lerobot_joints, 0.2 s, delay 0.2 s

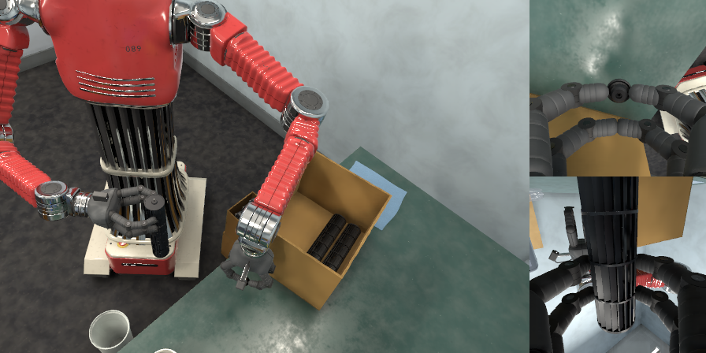R joints 37 18 -52 95 110 -35 -161, 477 149 153, 8 100 0, -100 8 0, 37, tips 18 -31 146, 18 23 146, -18 23 146, -18 -30 146. L joints 82 50 -81 75 -98 86 -85, 598 381 83, 0 1 -100, -34 -94 -1, 17, tips 18 17 131, 18 -16 131, -18 -6 129, -18 6 129. Torso joints 383. Camera 991 291 959, -62 12 -77, 3 99 14
{"right_j1.pos": 36.8, "right_j2.pos": 18.1, "right_j3.pos": -51.6, "right_j4.pos": 94.9, "right_j5.pos": 110.1, "right_j6.pos": -35.1, "right_j7.pos": -160.7, "right_grip.pos": 30, "right_thumb_x.pos": 18.4, "right_thumb_y.pos": -30.6, "right_thumb_z.pos": 146.1, "right_index_x.pos": 18.4, "right_index_y.pos": 22.7, "right_index_z.pos": 146.0, "right_middle_x.pos": -18.4, "right_middle_y.pos": 23.2, "right_middle_z.pos": 145.6, "right_ring_x.pos": -18.4, "right_ring_y.pos": -30.1, "right_ring_z.pos": 145.9, "left_j1.pos": 81.7, "left_j2.pos": 49.5, "left_j3.pos": -81.3, "left_j4.pos": 75.4, "left_j5.pos": -98.3, "left_j6.pos": 86.4, "left_j7.pos": -84.6, "left_grip.pos": 13, "left_thumb_x.pos": 18.4, "left_thumb_y.pos": 16.7, "left_thumb_z.pos": 130.9, "left_index_x.pos": 18.4, "left_index_y.pos": -15.9, "left_index_z.pos": 131.3, "left_middle_x.pos": -18.4, "left_middle_y.pos": -6.3, "left_middle_z.pos": 129.5, "left_ring_x.pos": -18.4, "left_ring_y.pos": 6.0, "left_ring_z.pos": 129.4, "t1.pos": 383.2}

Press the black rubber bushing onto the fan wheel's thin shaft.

{"right_j1.pos": 36.8, "right_j2.pos": 18.1, "right_j3.pos": -51.6, "right_j4.pos": 94.9, "right_j5.pos": 110.0, "right_j6.pos": -35.1, "right_j7.pos": -160.7, "right_grip.pos": 18, "right_thumb_x.pos": 18.4, "right_thumb_y.pos": 1.6, "right_thumb_z.pos": 133.5, "right_index_x.pos": 18.4, "right_index_y.pos": -17.2, "right_index_z.pos": 124.3, "right_middle_x.pos": -17.4, "right_middle_y.pos": -17.8, "right_middle_z.pos": 123.5, "right_ring_x.pos": -17.4, "right_ring_y.pos": 11.9, "right_ring_z.pos": 126.9, "left_j1.pos": 87.1, "left_j2.pos": 51.0, "left_j3.pos": -78.8, "left_j4.pos": 88.8, "left_j5.pos": -95.3, "left_j6.pos": 95.1, "left_j7.pos": -73.1, "left_grip.pos": 1, "left_thumb_x.pos": 18.4, "left_thumb_y.pos": 12.3, "left_thumb_z.pos": 129.2, "left_index_x.pos": 18.4, "left_index_y.pos": -9.0, "left_index_z.pos": 128.2, "left_middle_x.pos": -18.4, "left_middle_y.pos": -2.7, "left_middle_z.pos": 127.7, "left_ring_x.pos": -18.4, "left_ring_y.pos": 2.4, "left_ring_z.pos": 127.7, "t1.pos": 383.1}
